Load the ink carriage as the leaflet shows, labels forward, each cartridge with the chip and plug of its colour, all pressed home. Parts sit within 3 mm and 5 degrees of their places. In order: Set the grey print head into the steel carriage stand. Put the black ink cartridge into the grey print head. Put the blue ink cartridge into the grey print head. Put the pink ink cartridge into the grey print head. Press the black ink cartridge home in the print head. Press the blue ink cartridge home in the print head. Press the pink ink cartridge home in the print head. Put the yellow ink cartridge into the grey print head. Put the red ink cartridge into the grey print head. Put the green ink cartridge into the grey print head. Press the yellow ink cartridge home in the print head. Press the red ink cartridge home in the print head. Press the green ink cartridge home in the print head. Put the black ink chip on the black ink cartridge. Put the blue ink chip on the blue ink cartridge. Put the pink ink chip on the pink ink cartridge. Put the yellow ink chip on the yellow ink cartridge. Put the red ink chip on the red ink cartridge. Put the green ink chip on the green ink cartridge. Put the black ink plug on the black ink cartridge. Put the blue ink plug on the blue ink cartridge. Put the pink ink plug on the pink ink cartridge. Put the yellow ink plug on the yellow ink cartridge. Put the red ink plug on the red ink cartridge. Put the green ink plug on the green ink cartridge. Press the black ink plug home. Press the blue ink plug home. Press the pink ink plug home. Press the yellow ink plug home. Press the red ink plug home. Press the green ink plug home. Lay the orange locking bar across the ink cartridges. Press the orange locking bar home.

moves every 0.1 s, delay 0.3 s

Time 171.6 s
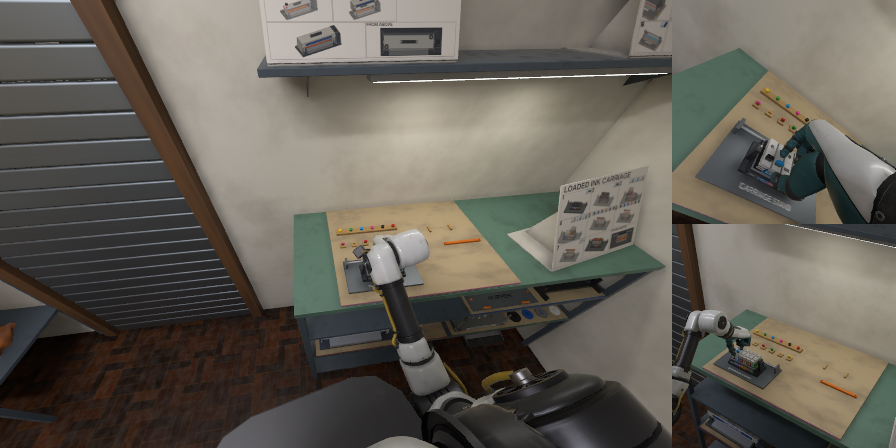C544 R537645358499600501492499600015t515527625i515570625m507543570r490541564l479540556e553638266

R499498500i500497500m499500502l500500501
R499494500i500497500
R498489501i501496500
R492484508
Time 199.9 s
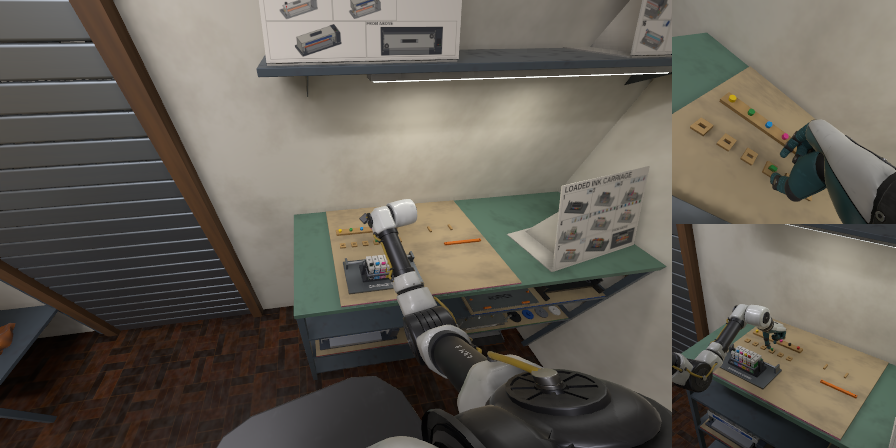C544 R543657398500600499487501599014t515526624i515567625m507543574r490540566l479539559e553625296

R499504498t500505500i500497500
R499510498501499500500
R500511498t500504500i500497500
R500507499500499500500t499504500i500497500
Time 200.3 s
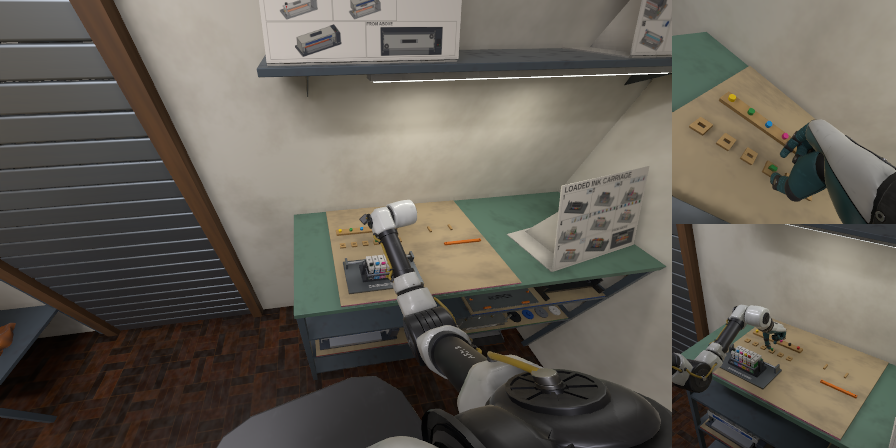C544 R544657398500600500487500599012t515528624i515566625m507543574r490540566l479539559e553625296

Ri500497500
Rt500504500i500497500
R499498499t500504500i500497500
Rt500504500i500496500
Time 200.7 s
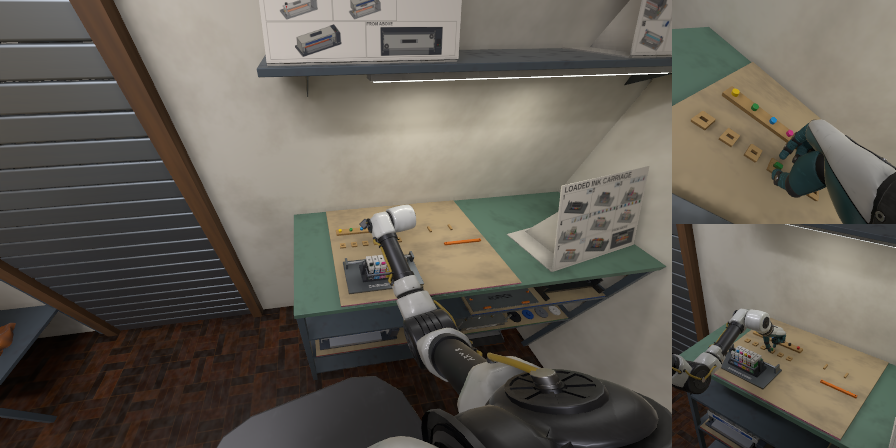C544 R544662397500600500486500599005t515533624i515563625m507543574r490540566l479539559e553626295

Rt500504500i500496500
Rt500504500i500496500
Rt500499500i500496500
Ri500496500
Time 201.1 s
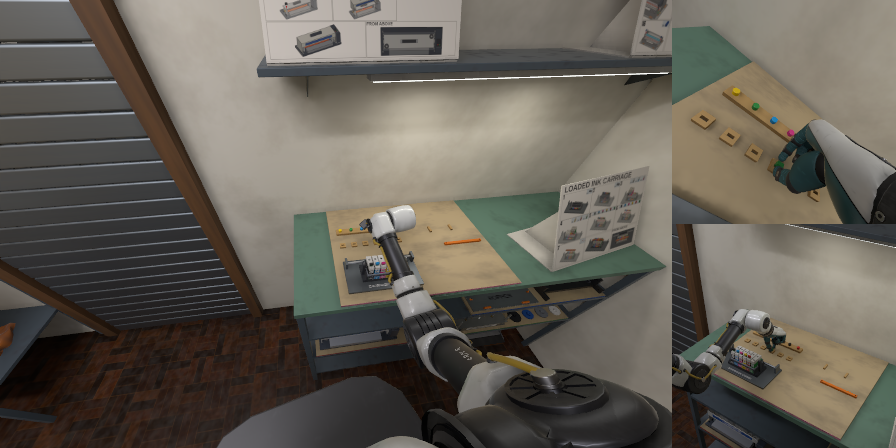C544 R544662397500600500486500599000t515537624i516559625m507544574r490540566l479539559e553626295

R500489499t500505498i500497499
R500478498t501509497i501497498m500500497r500500497l500501498
R501460495500500501500l501500497
R503449488499500502500t501507498i501495498m500500497r500500497l501500497
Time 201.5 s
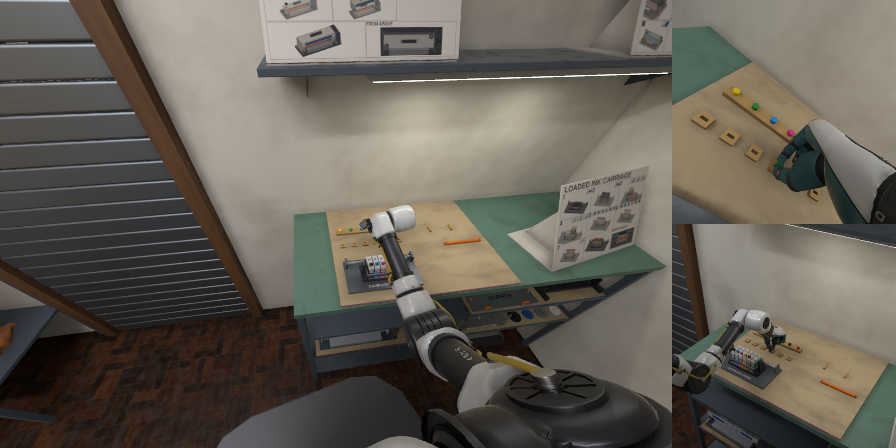C544 R543662398500600500486500599000t515536625i516555626m507544574r490540566l479539559e553626295

R511451471497501506500m500500497r500500497l500500498
R519463452495501509500t501505499m500500497l500501498
R522480445495500510500m500500497r500501498
R520491448495499510500
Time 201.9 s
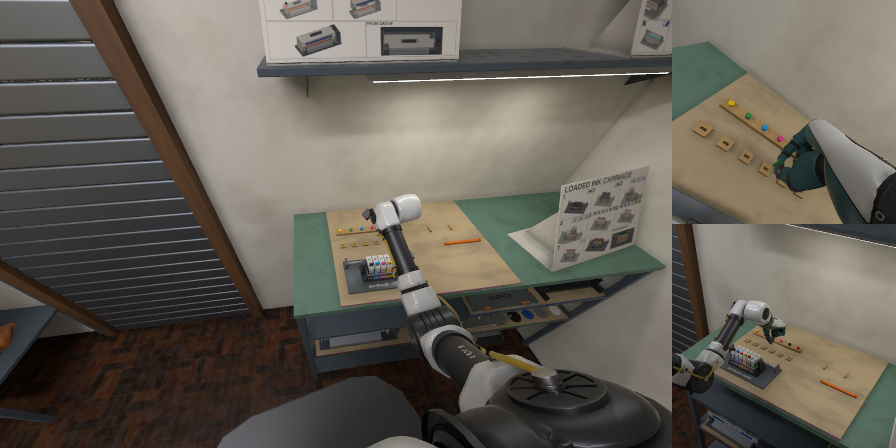C544 R544648396499600500486500599000t515540624i516557625m507544571r490540563l479539557e556624296

R517498454495500509500m500500498r499501498l500501499
R514501459495500508500
R511503464495500508500
R507504473496499506500
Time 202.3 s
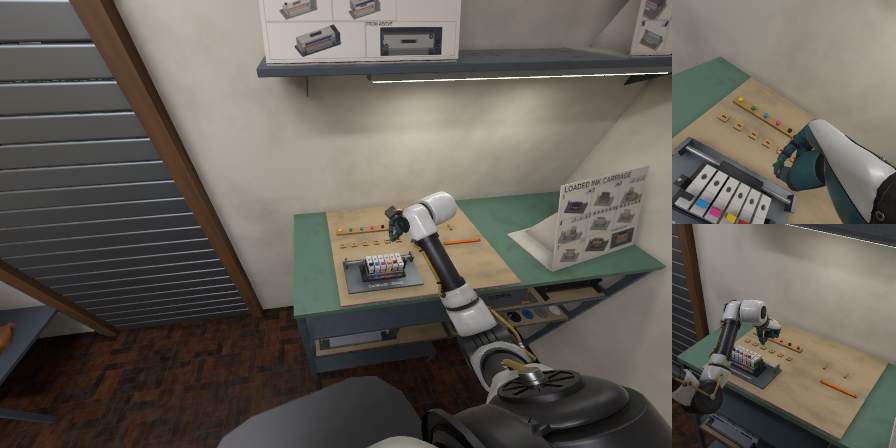C544 R552638374485599494486504599000t515539624i516556625m507544568r491541560l479540555e590619281

R503505485
R499505495499500502500
hold
hold
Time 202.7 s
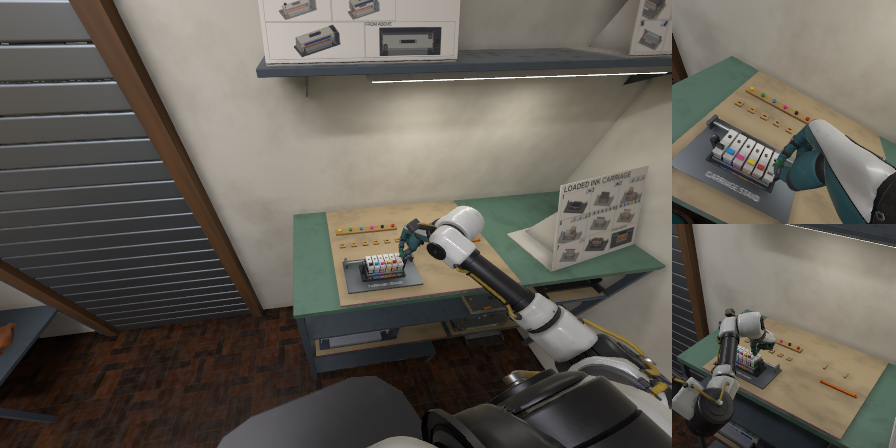C544 R556640361477597489485508599000t515539624i516556625m507544567r490541559l478541554e611600272

hold
R500502499501502501500
R500504498502503502500
R499504497502503502500
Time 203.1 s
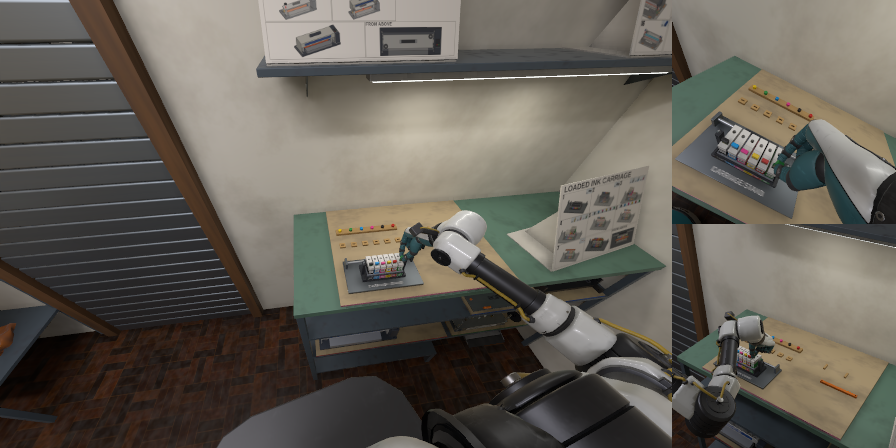C544 R556641361475596488485508599000t515539624i516556625m507544567r490541559l478541554e612600271

R499503499
R499502501
R499501503
R499500504
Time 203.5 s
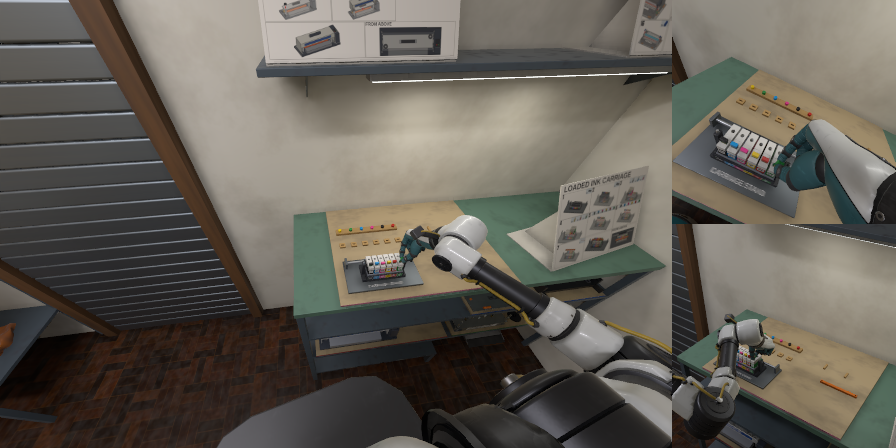C544 R556643360473596491489506599000t515539624i516556625m507544567r490541559l478541554e613598269

R499500503500500499500
R499501501501500497500
R498501499503500493500
R495500496507500487500
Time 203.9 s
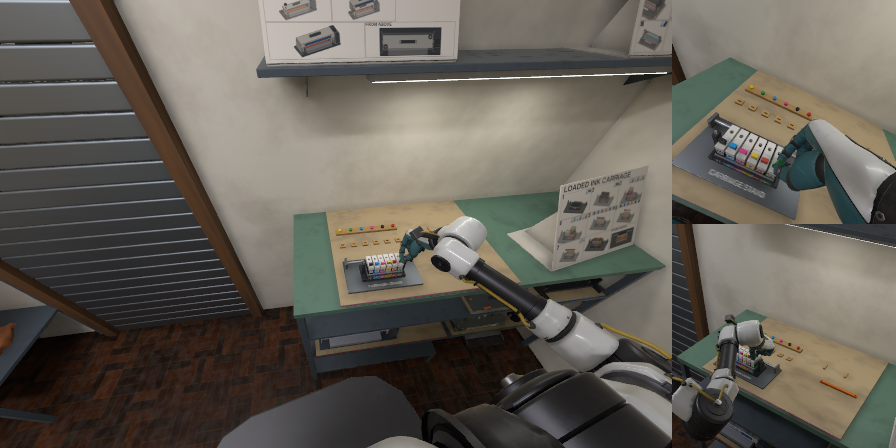C544 R557643361473596491489506599000t515539624i516556625m507544567r490541559l478541554e611601270

R493500495509501483500
R494500496506501488500
hold
hold
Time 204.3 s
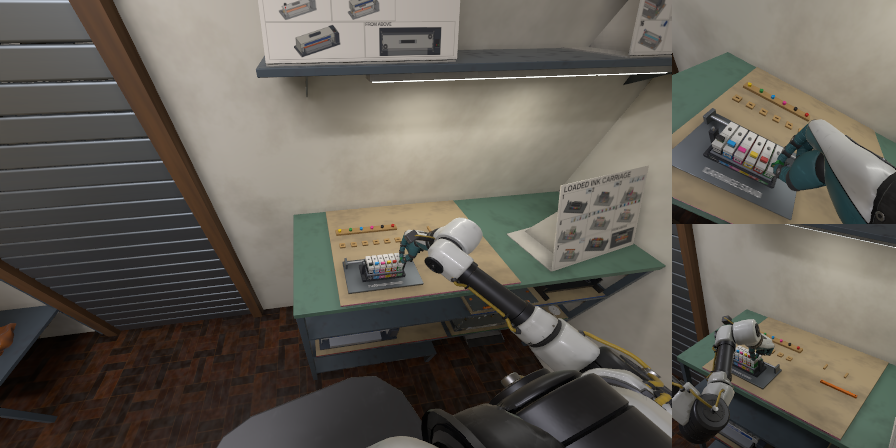C544 R556644361485599498489501599000t516539624i516556625m507544567r490541559l478541554e602614267

hold
hold
R498499499501500497500
R497500498502500495500
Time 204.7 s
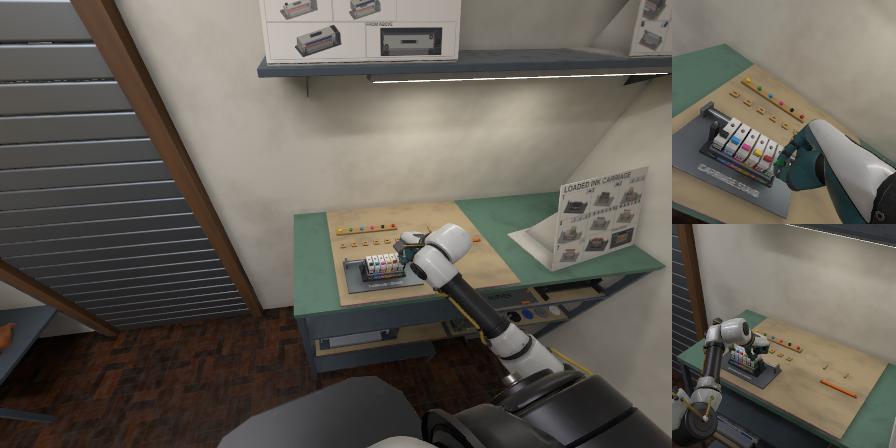C544 R556644360492600501490498599000t516539624i516556625m507544567r490541559l478541554e598618266

R497501498502500496500
R498501499
R498500500500500499500
R499500500500500499500
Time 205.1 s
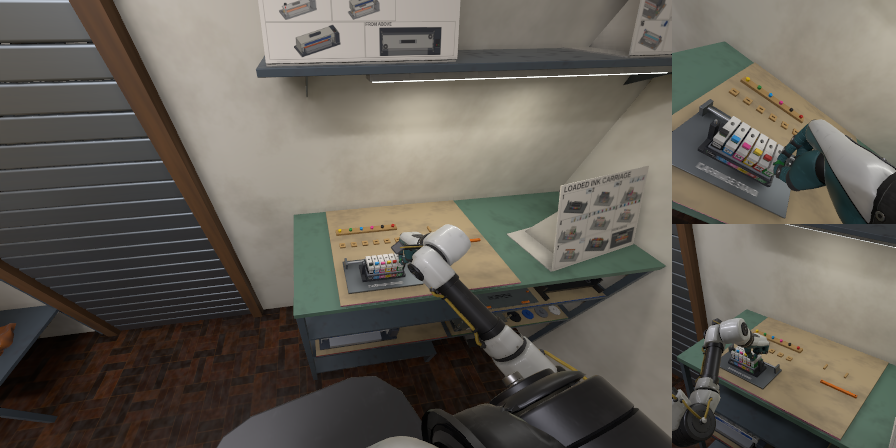C544 R556645360496600503490497599000t516539624i516556625m507544567r490541559l478541554e594622265

hold
hold
Rt500504499i501496499
Rt500501500i500499500
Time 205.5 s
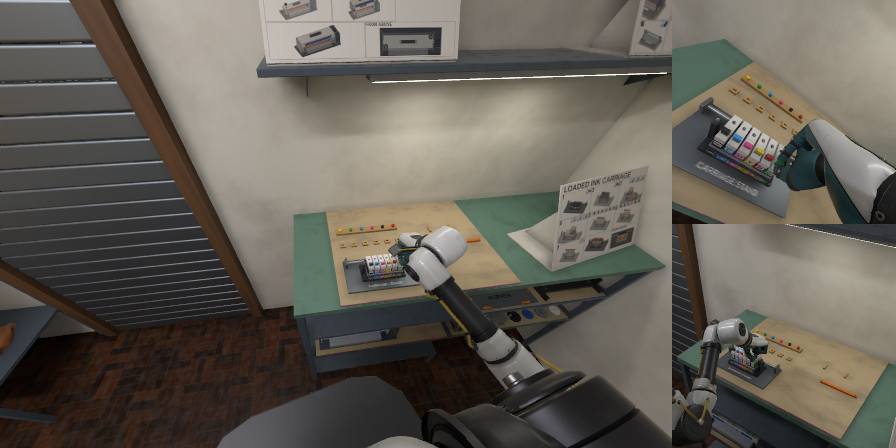C544 R556645360498600503490496599000t516539624i516556625m507544567r490541559l478541554e592623265

Rt500499500i500501500
Rt500497500i499503500
Rt500496500i499505500
hold
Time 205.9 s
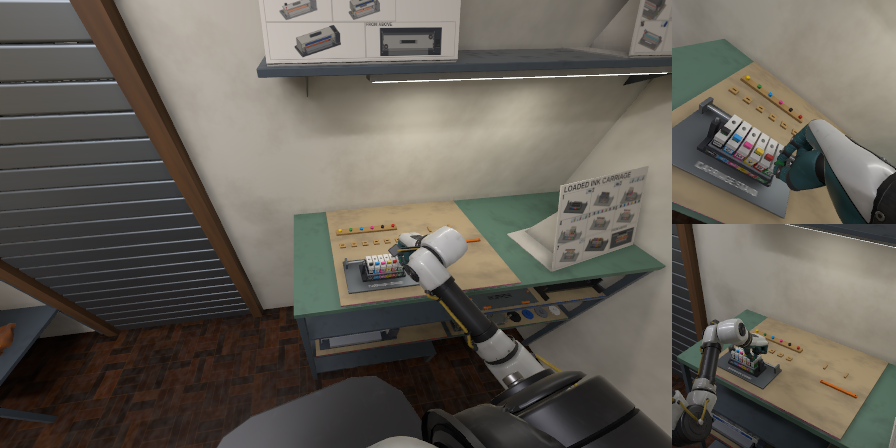C544 R556645360498600503490496599000t515538625i516556625m507544567r490541559l478541554e593623265

hold
R499499500i499505501
hold
Ri499505501
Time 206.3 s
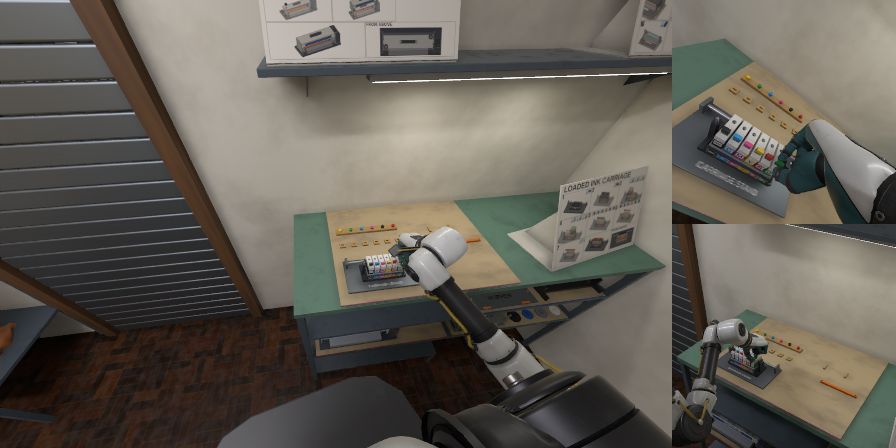C544 R556645360498600503490496599001t515535625i516558624m507544567r490541559l478541554e593623265

R498498500i500504501
R498492501i500505501
R498485503
R498483513500498500500t500498500i500498500m500500502r500500502l500500502
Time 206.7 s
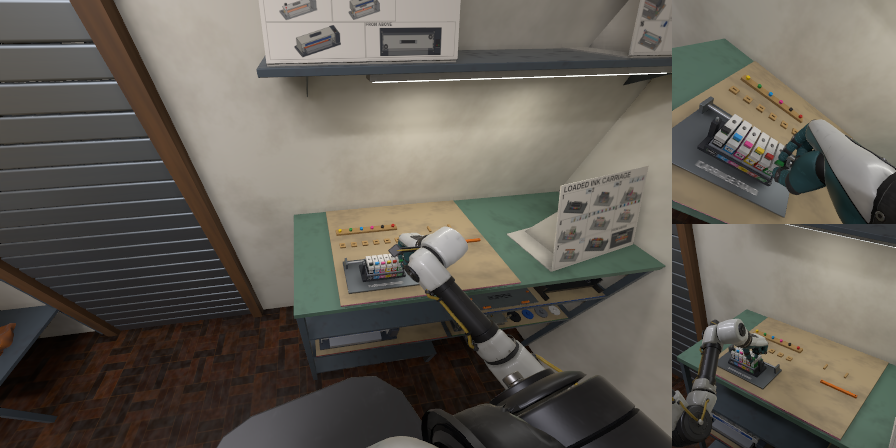C544 R556645360498600503490497599003t515534625i516561625m507544567r490541559l478541554e593622265

R497486526500495500500m500501504r500498503l500499504
R497492544500491499500r500498503
R496496558501489499500t500499500m499501503r500499503l501499503
R495498567501488499500m499500502l501499502
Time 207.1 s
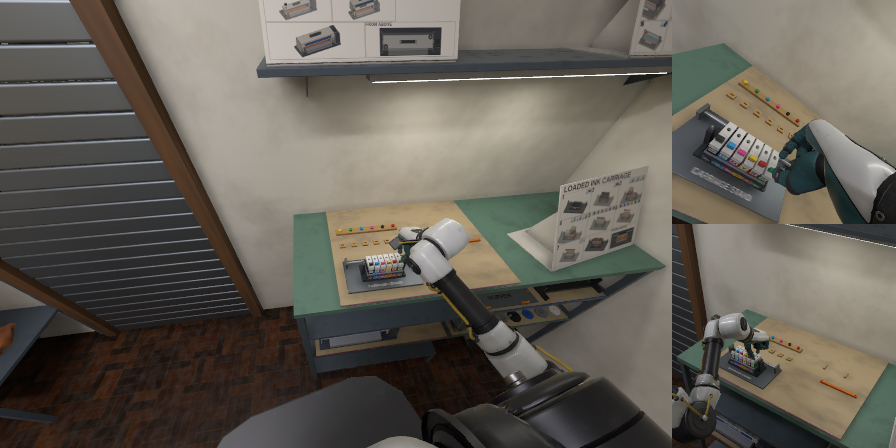C544 R556640363498600503488497599005t515533625i516563626m507544568r490541560l478541555e593621269

R495499570501487500500m500500502r500500502
R496501564501487500500m500500502r500500502
R497505555502489499500
R497510547502491499500m500499501r500501501
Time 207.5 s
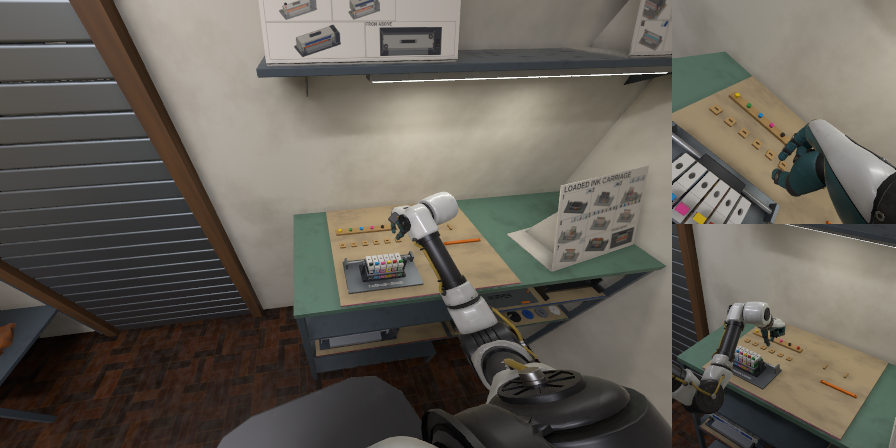C544 R554639390498600503470497595006t515532625i516561626m506545572r490539564l479539559e574621293

R497519537502493499500m500499501
R498529528501495499500
R499534520501496499500
R500527511
